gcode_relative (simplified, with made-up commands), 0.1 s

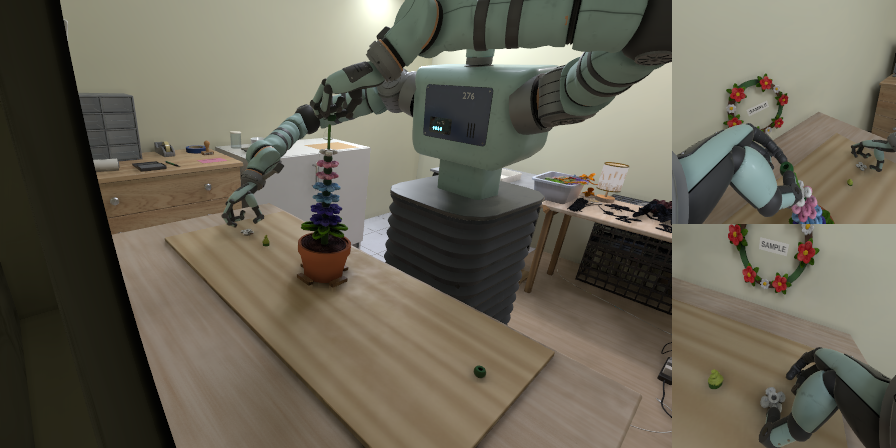R 555 -234 850, 2 50 -87, 100 -4 0, 27, tips 13 12 91, 13 66 91, 5 37 62. L 509 36 1138, -7 -50 -86, -99 14 0, 5, tips 14 -26 90, 15 -50 92, 5 -37 54. Camera 901 557 1207, -58 -72 -37, -79 61 5

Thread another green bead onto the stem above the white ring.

T1 G91 G1 X0.0 Y1.7 Z-4.6 A0.0 B0.0 C0.0 S26.9
T2 G91 G1 X-0.2 Y-1.2 Z-1.2 A0.0 B0.0 C0.0 S0.0
